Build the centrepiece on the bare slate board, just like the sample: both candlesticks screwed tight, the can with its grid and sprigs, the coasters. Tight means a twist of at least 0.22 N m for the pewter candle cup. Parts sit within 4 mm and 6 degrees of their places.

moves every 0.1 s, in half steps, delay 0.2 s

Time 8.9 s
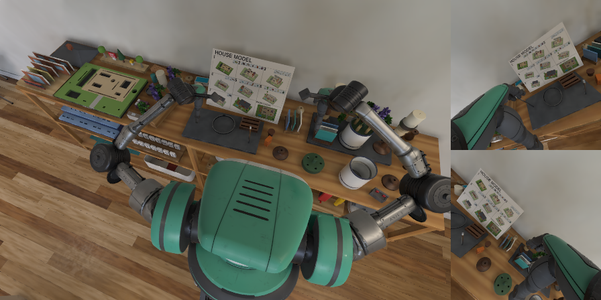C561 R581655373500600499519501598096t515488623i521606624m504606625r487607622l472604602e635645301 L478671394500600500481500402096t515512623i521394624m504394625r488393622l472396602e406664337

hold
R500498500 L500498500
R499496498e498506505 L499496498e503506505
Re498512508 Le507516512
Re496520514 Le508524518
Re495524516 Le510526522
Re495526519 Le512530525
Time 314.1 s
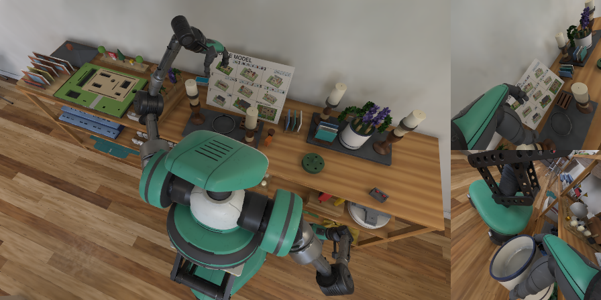C561 R614828296505599490409509540096t515492624i521609621m504609624r487606621l472606601e593724250 L493648421499600500429499430064t514493625i524414626m507414625r490460566l479461560e427667397

R511462496498528505500r500495501 L400514531499510498500e401498455
R513456495498534505500 L390514532501510497500e413508455
R515456494498538505500 L386516534500510500500e429520460
R513454495498538505500 L387516536500510500500
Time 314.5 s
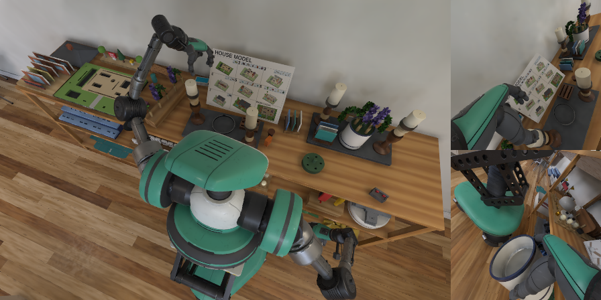C561 R615822296500599489417506555096t515492624i521609621m504609624r487606622l472606601e593721247 L476650427499600500425499434064t514493625i524414626m507414625r490460566l479461560e411666391

R516454496501538506500r501497501 L390516537500510500500
R515454494501538506500 L389516535500510500500
R515454494501538506500 L394516532500510500500
R515454494499538507500t500536502r500495501 L404514529500508500500
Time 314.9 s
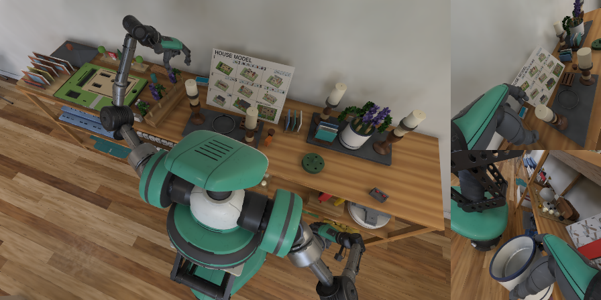C561 R618813295492599490435503576096t515492624i521609621m504608624r487606622l472606601e591717241 L453654435500600500420500440064t514493625i524414626m507414625r490460566l479461560e399670383

R517454493499538507500 L430510523500506500500
R517452493499538507500 L453506515500504500500
R517452493499538510500r500497501 L479502507
R518450495498536513500 L492500502501502502500
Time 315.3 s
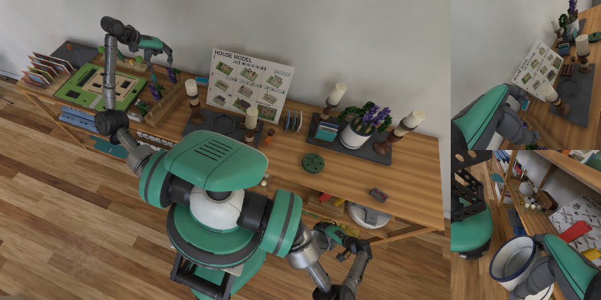C561 R621804294485599492458501591096t515491624i521608622m504608624r487605622l472606601e587714235 L436657440501600500417500444064t514493625i524414626m507414625r490460566l479461560e394672379

R518448492498536513500e492478482
R518448492499536514500
R518448492499534514500
R518448492500534516500e483492487
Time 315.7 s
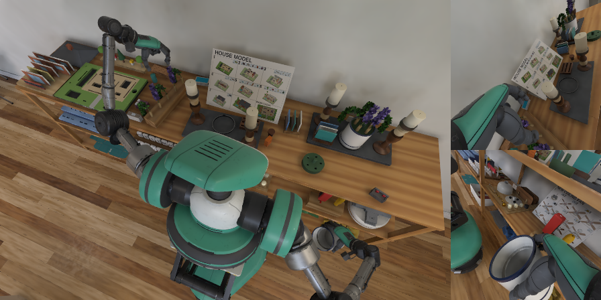C561 R625794292475597496484500599096t515491624i521608622m504608624r487605622l472606601e583710230 L434657441500600500416500445064t514493625i524414626m507414625r490460566l479461560e394672379

R518448492500536516500e475506489
R519448489500536516500e474508490
R519448489502534515500e473512492
R518446492504534516500e473510492
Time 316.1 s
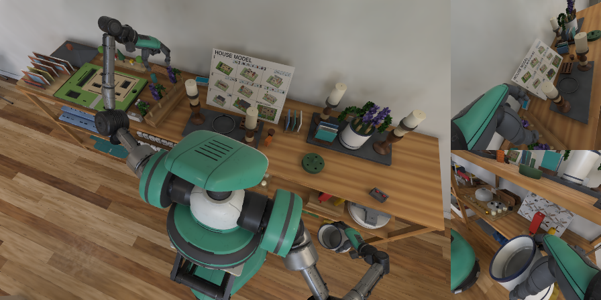C561 R628783291464593504510499599096t515491624i521608622m504608624r487605622l472606601e580709227 L434657441500600500416500445064t514493625i524414626m507414625r490460566l479461560e394672379

R518446492504534516500t501537502i499476504r501496501e479502491
R518442492505534518500e478506494
R519436494508534518500e476514498
R519432494510534517500e480510497
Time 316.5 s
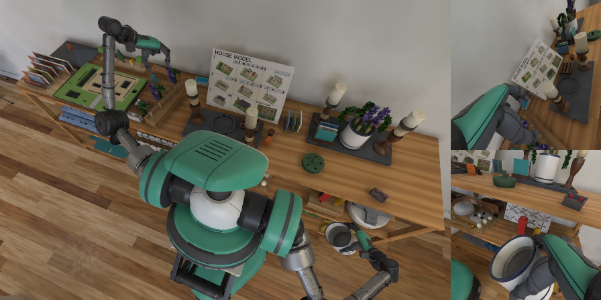C561 R632772290456588517534500594096t515491624i521608622m504608624r487605622l472606601e574710226 L434657441500600500416500445064t514493625i524414626m507414625r490460566l479461560e394672379

R520428495511532519500
R521426497511530519500
R521424497514530520500
R521424497515530519500
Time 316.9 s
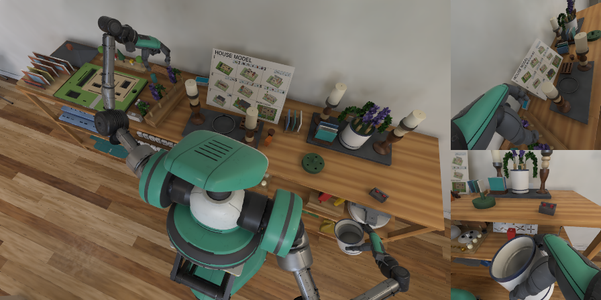C561 R636758289450580534556499583096t515491624i521608622m504608624r487605622l472606601e570712225 L434657441500600500416500445064t514493625i524414626m507414625r490460566l479461560e394672379

R521424497516530516500e485514502
R521424500516530516500e483516503
R518424508518528515500e486506499
R515422519517526513500
